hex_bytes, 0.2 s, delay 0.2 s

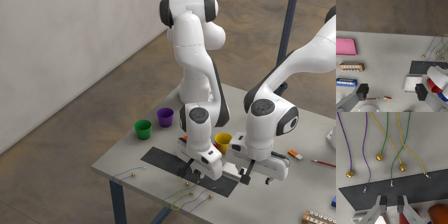R 82 1295 1304, 1 100 0, -71 0 70, 16. L 253 1121 1110, 0 100 0, -87 0 49, 80. Camera 2197, -2 61 79, 100 3 0

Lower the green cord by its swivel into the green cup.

7FF7FA8F5800800801CC47FD806800800800801000
